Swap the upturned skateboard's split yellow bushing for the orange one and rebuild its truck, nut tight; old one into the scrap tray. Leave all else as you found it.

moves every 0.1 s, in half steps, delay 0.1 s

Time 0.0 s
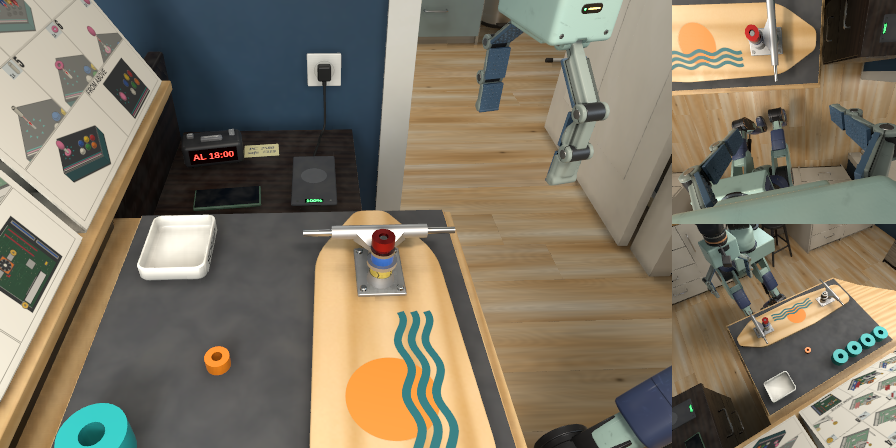C540 R545574370500600500476500597138e621476335

hold
B505498503
B518494511
B532490519
B540488524
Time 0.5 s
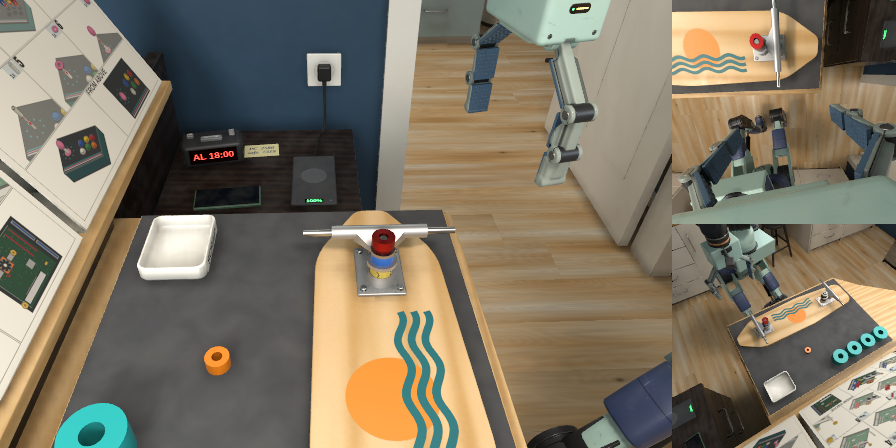C540 R537574367500600500473500596138e614476335

B538488523
B528491517
hold
hold
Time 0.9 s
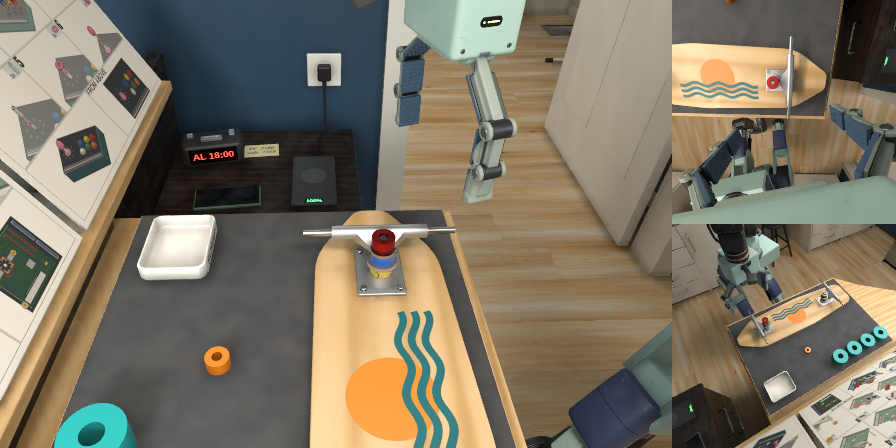C540 R521574362501600500468500595138e600476334

hold
hold
hold
hold
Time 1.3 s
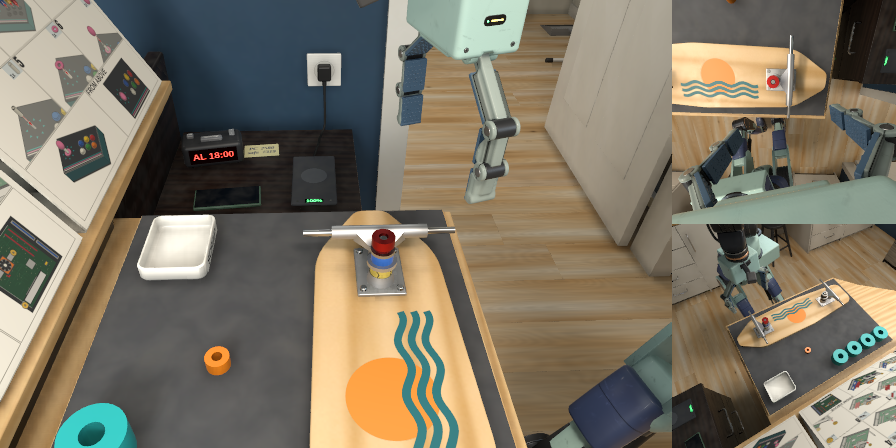C540 R523574362500600500468500595138e601476334

R497500499500520500460
R495502499500542500460
R492502495500566500460
R490502494500582500460
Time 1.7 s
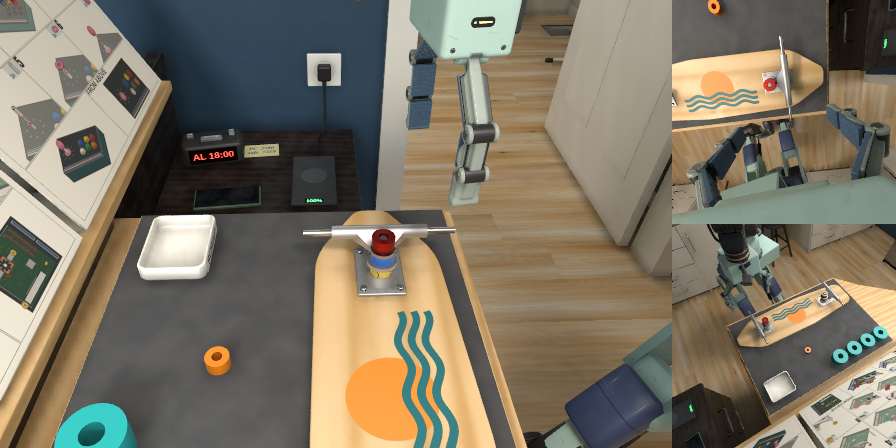C540 R522574362500600500498500600118e600476334

R489502493500592500460
R490504494500594500460
R488504496500596500460
R487504494498596501465
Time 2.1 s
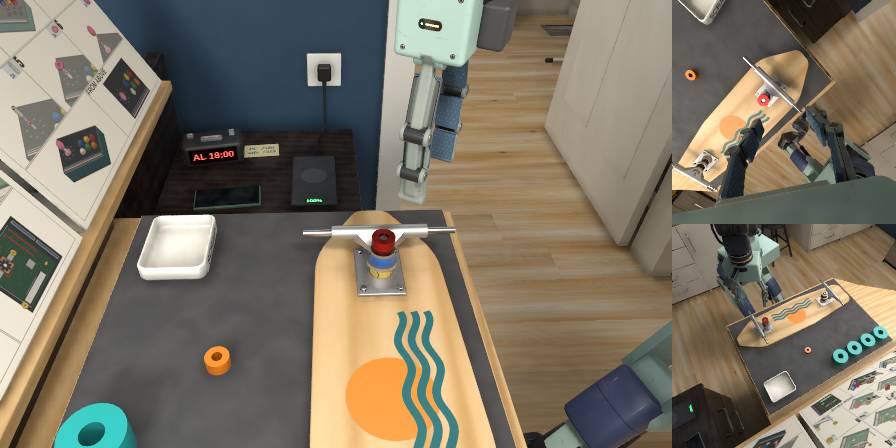C540 R519575361500600500564499577060e598477333

R489504493498596501500
R490504494500596500500
R488504496500596500500
R490506494500596500500
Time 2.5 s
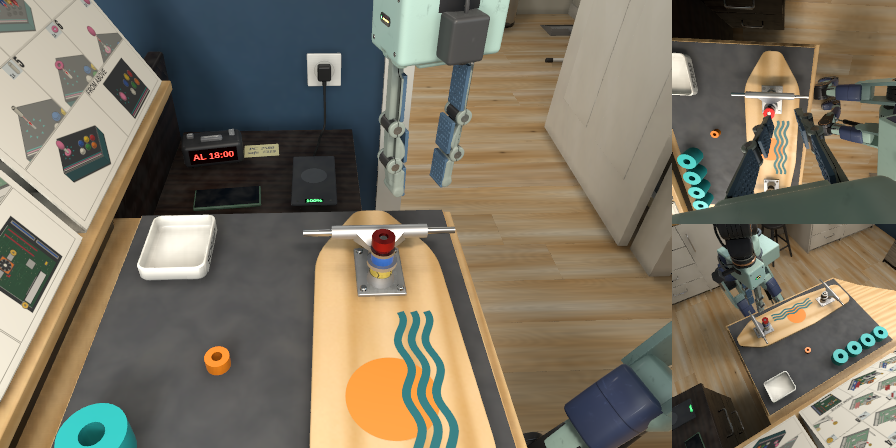C540 R517575359500600500599500515040e595477332

R490508494500596500500
R487508494500598500500
R485508495500594500500
R487510494500596500500
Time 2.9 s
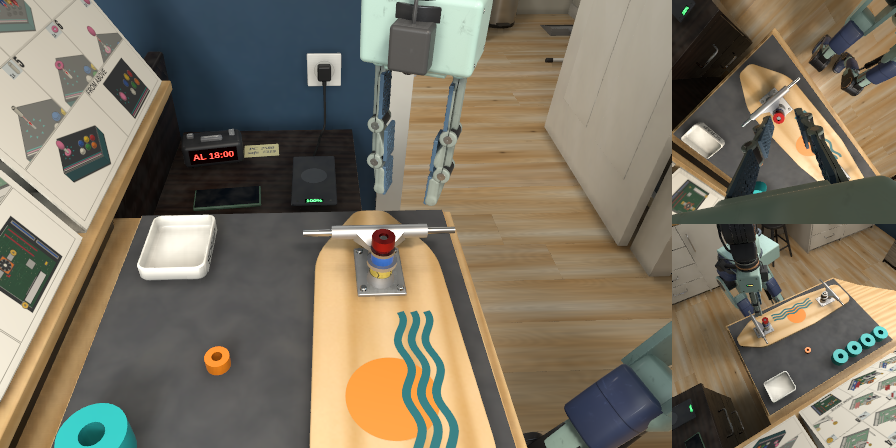C540 R514577358500600500588500453040e593478331

R490512494500594500500
R490512494500596500500
R488512496500596500500
R490510494500592500500
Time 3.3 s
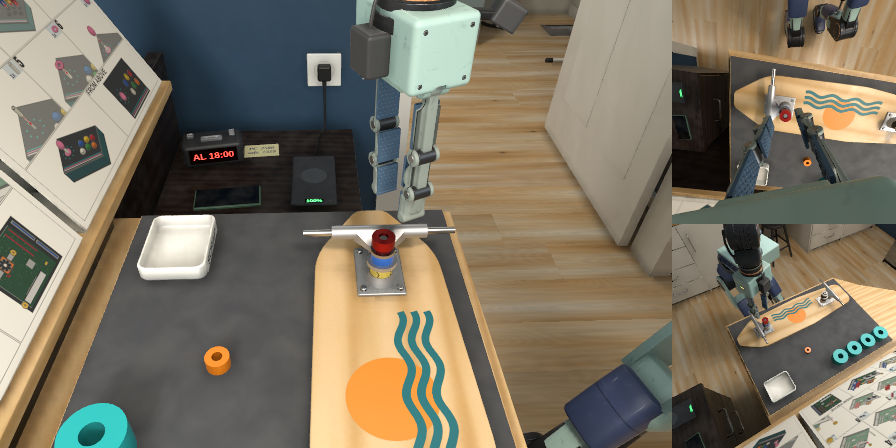C540 R512579357500600500535500406040e590479330

R492508495500568500500
R496506498500544500500
R497504499500530500500
R499504498500528500500
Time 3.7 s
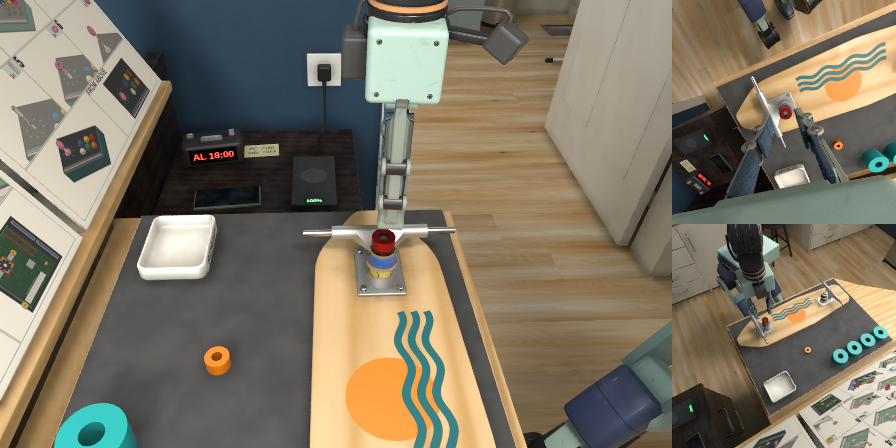C540 R510581356500600500486500401040e587480328

R499506498500528500500e493502488
R497508499500526500500e483508464
R495516499500518500500e477512458
R493522497502510499500e482512474
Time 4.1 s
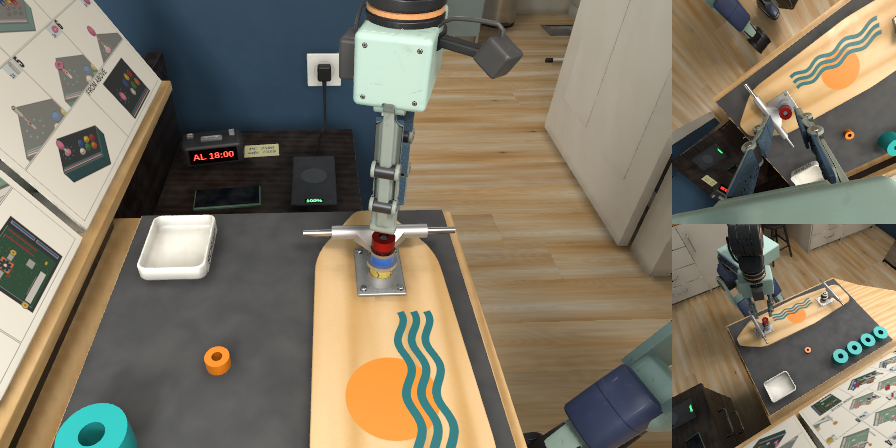C540 R510583356500600499469499405040e585481324

R498516501
R500506500500502500500
hold
hold
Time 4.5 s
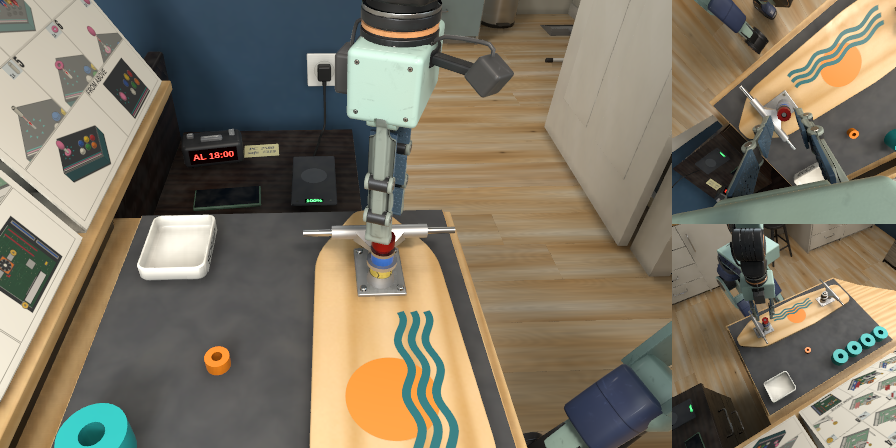C540 R509585356500600500466500406040e582482321

hold
R500506500
R500512500
R500516500
R500516500
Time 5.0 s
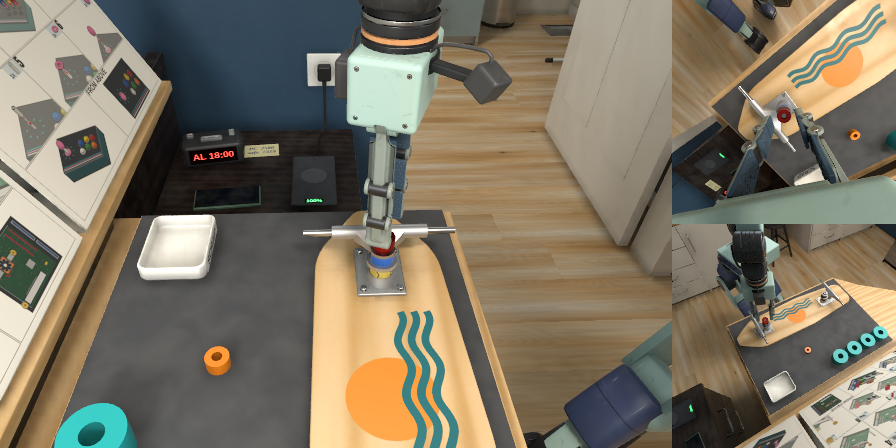C540 R509587356500600500466500406040e582483321

R500514500
R500514500
R500514500
R500512500
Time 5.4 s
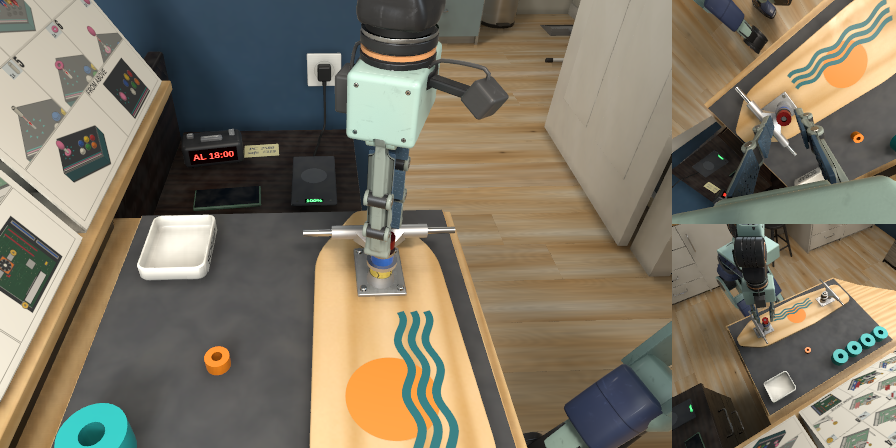C540 R509591356500600500466500406040e580484320

R500508500
hold
hold
R502500499501500502476
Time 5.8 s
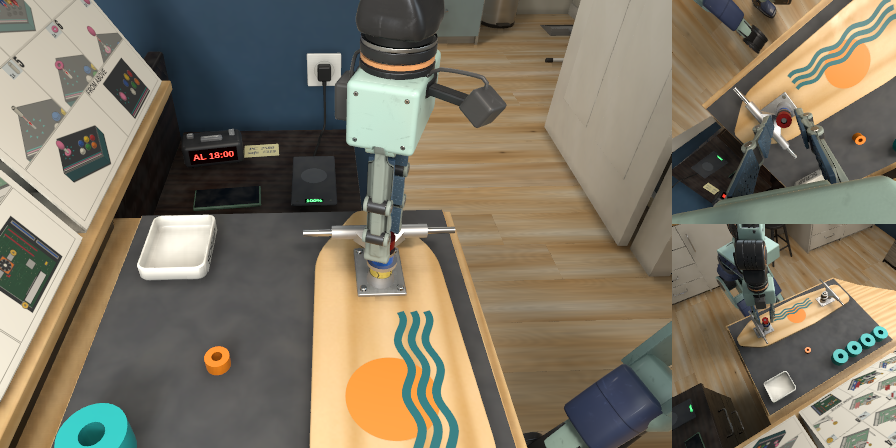C540 R509592356500600500466500406040e580484320

hold
R500500500
hold
hold
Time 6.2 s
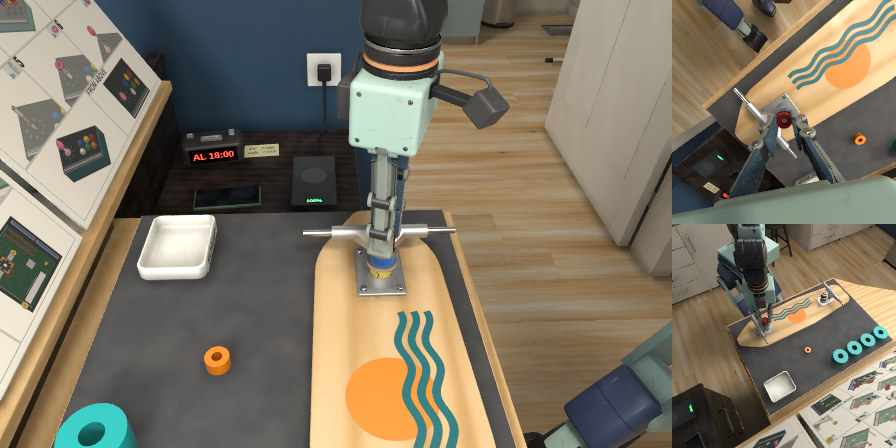C540 R510592356500600500466500406024e580483320

hold
hold
R498500501500500500490
hold
hold
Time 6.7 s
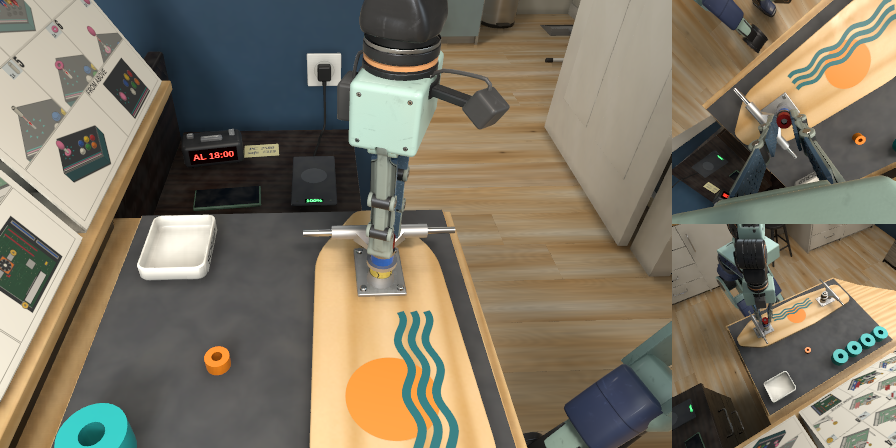C540 R510592356500600500466500406023e580483320

hold
hold
R498500501500454500500
R498500501500406500500
R498500501500390500500
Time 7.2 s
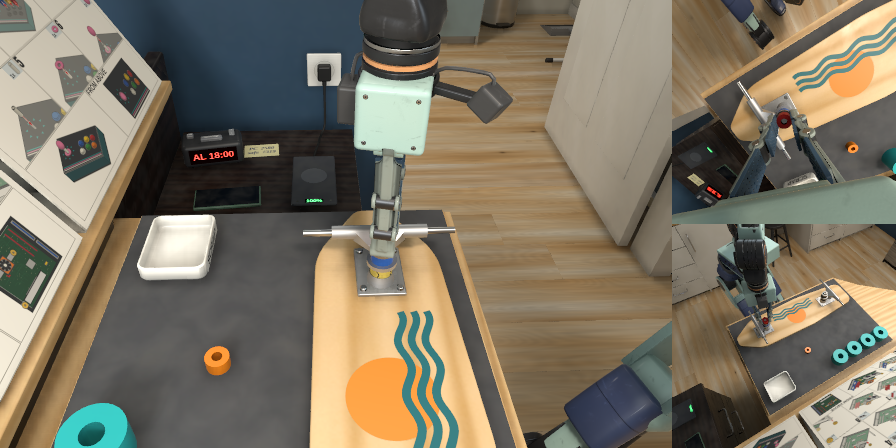C540 R510592356500600500499500400023e581483322

R497500499500388500500
R499500498500390500500
R499500498500390500500
R499500498500392500500
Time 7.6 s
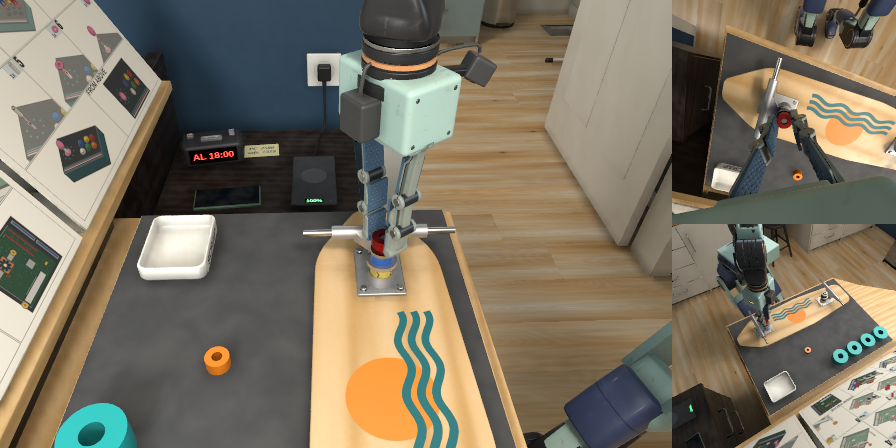C540 R510592356500600500574500432023e582482326

R499500498500390500500
R499500498500388500500
R501500497498388501500
R501500497498392501500
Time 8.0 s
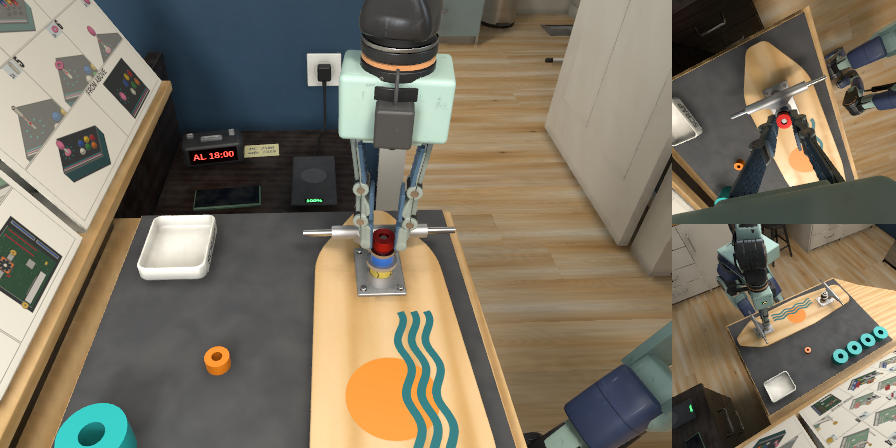C540 R509592356500600500600500499023e583482329

R501500497500390500500
R501500497500388500500
R501500497500390500500
R502500499500392500500
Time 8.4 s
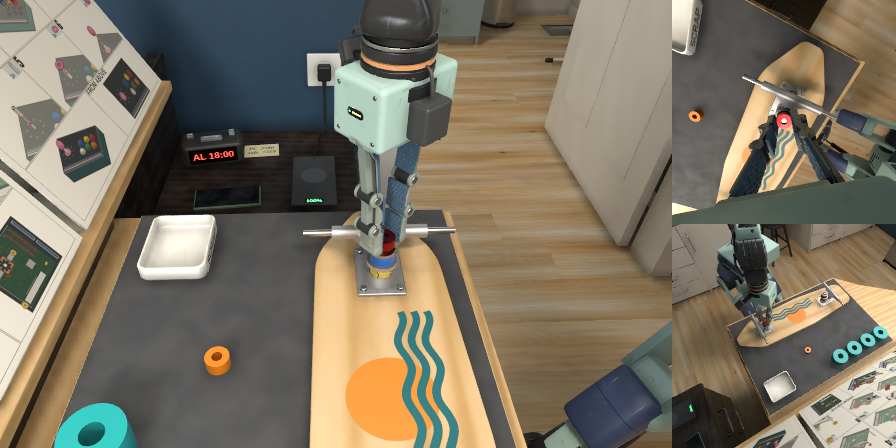C540 R509592356500600500560500580023e584481333

R502500499500392500500
R502500499500392500500
R502500499500392500500
R502500499500390500500
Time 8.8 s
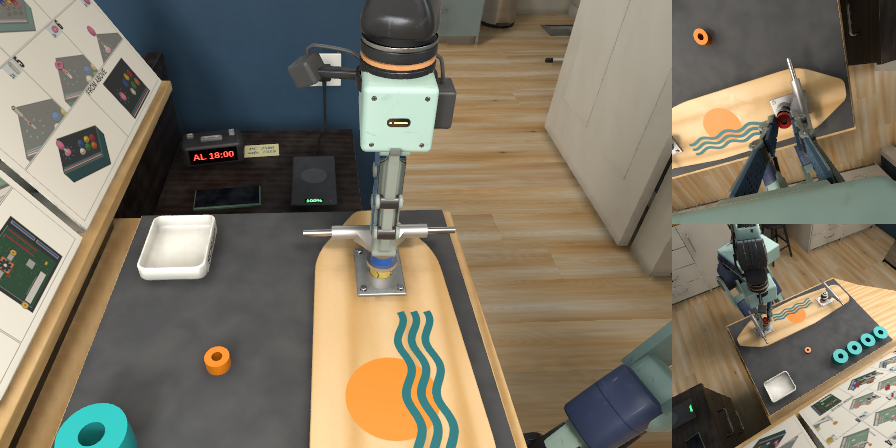C540 R509592356500600500482500598023e585481335

R503500501500390500500
R503500501500392500500
R503500501500392500500
R503500501500392500500
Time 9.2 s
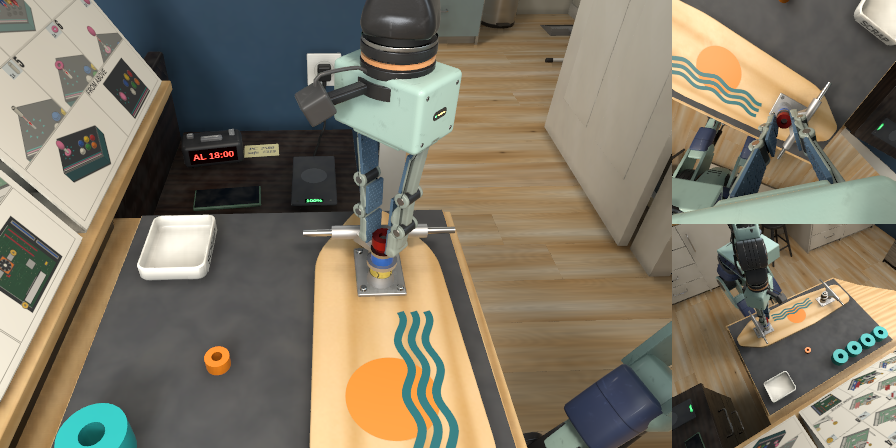C540 R509592356500600500415500552023e585481338

R501500502500392500500
R501500502501390502500
R501500502501390502500
R501500502500390500500
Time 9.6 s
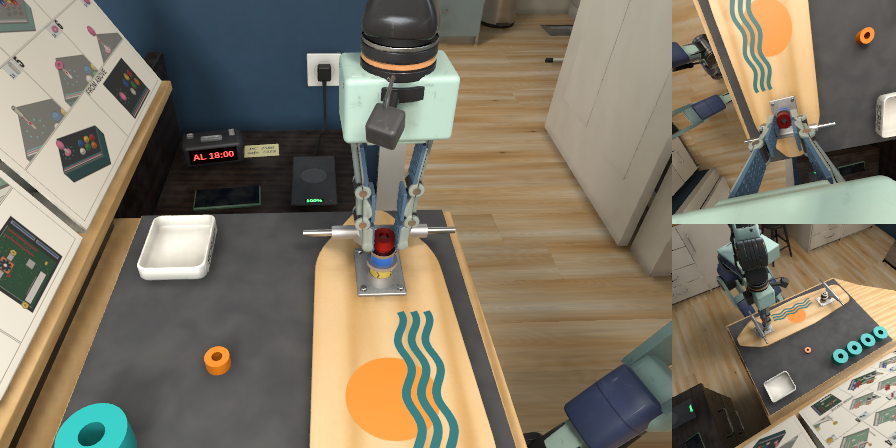C540 R509592356500600500402500482023e586481340

R501500502500392500500
R501498502500390500500
R498498501500394500500
R498498501500422500500
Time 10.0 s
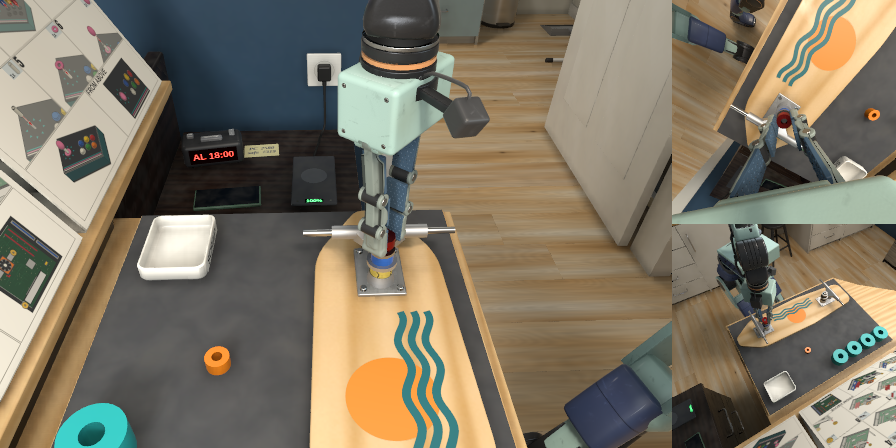C540 R510592356500600500446500416023e586481343

R498500501498454501500e505500516
R500500500500466500500e508504537
R500500500500468500500e511510561
R500500500498468501500e512516574
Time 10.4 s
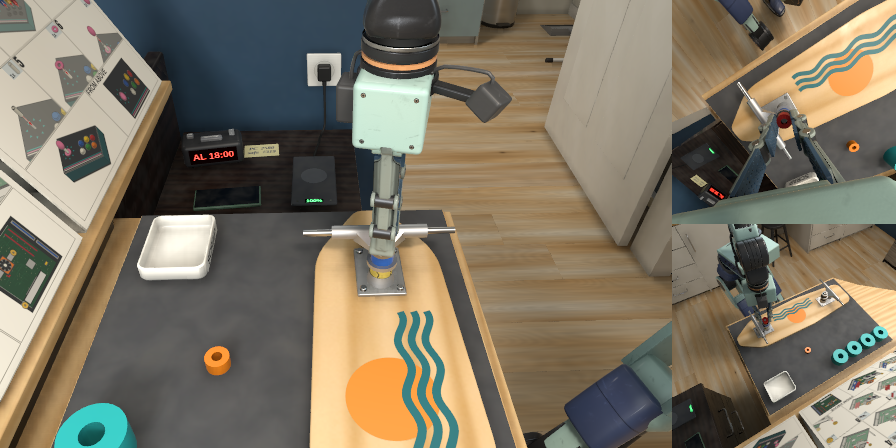C540 R510592356500600501480501402023e587482347

R500500500498468501500e510522580
R500500500498472501500e508524572
R498498501498482501500e505518548
R498498501498492501512
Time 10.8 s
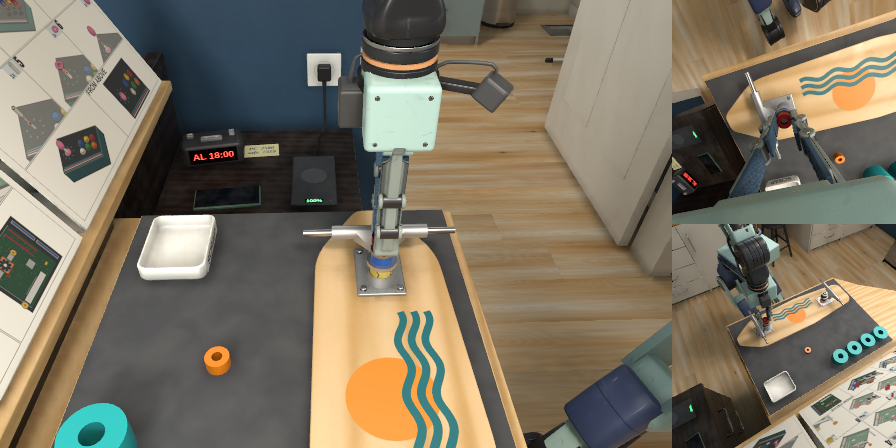C540 R510592356500600500503500400023e590487365

R498498501498496501500e501506513
R500500500500506500500e500508516
R502502499500546500500e501504509
R501502497500586500500
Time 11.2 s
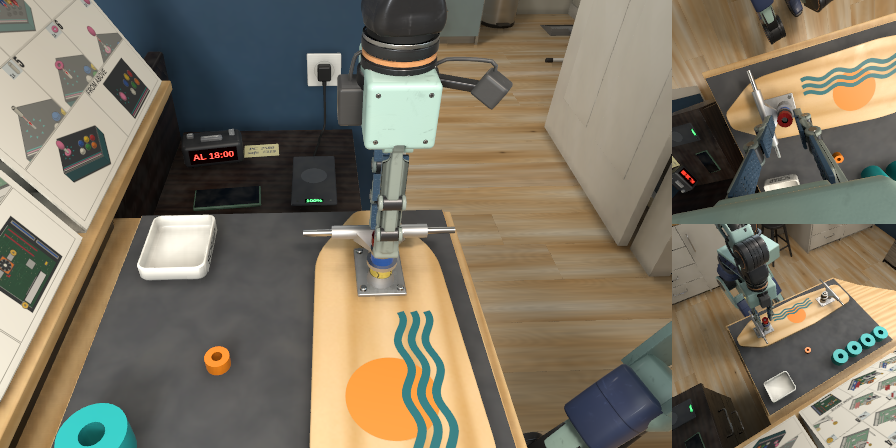C540 R509592356500600500490500400035e590488368

R502500499500600500500
R499500498500604500500
R500500500500604500500
R500500500500604500500
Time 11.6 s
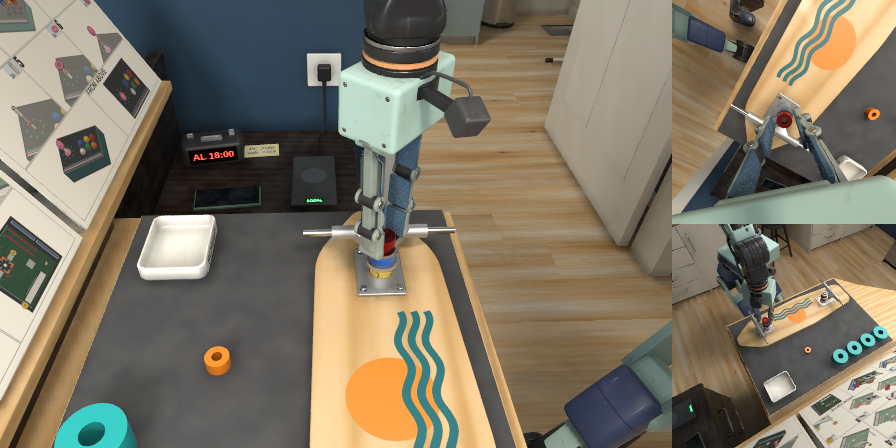C540 R509592356500600500430500428035e589485362

R500498500500604500500
R500500500500604500500
R500500500500604500500
R500500500500602500500
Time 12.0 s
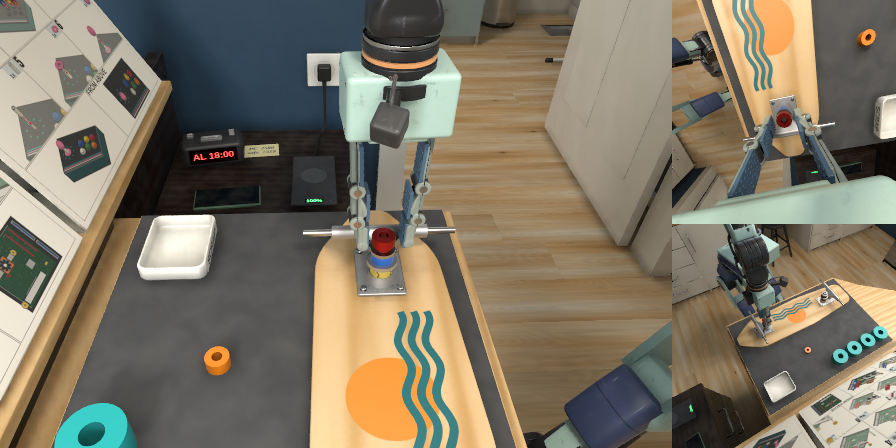C540 R509592356500600500400500499035e589483355

R500500500500606500500
R500500500500602500500
R500500500500602500500
R500500500500604500500
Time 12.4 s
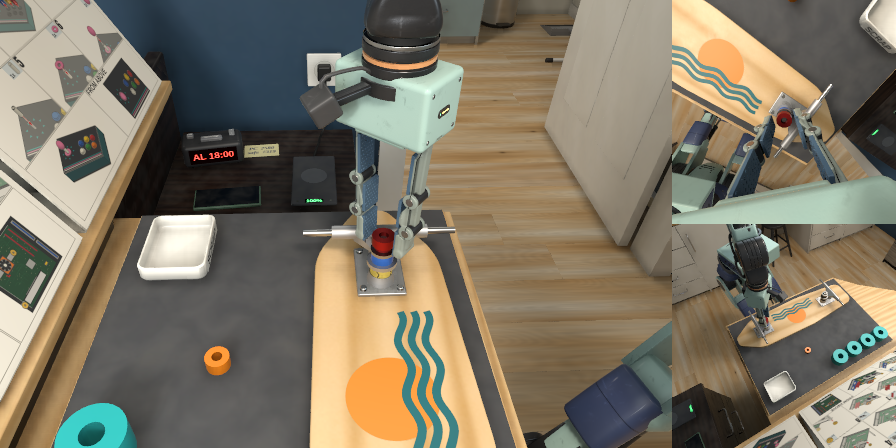C540 R510592356500600500429500570035e588482350

R500500500500606500500
R500500500500602500500
R500500500500604500500e498500492
R499500498500604500500
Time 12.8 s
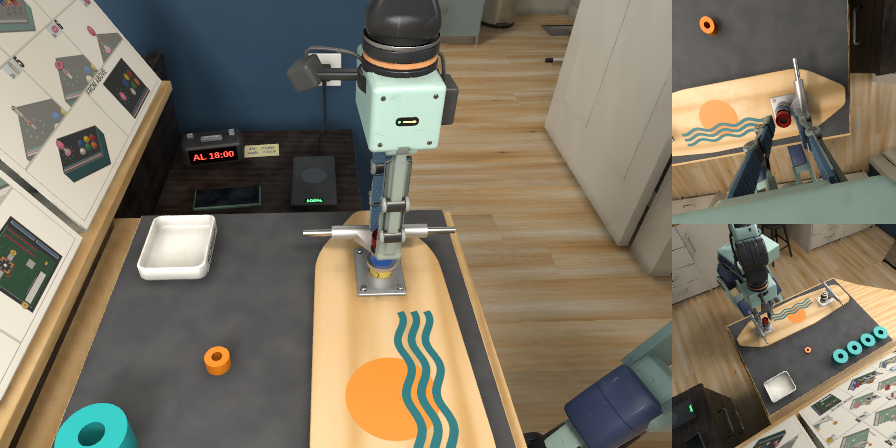C540 R509592356500600500510500600035e587482346

R500500500500604500500
R500500500498602501500
R500500500498604501500
R500500500500604500500
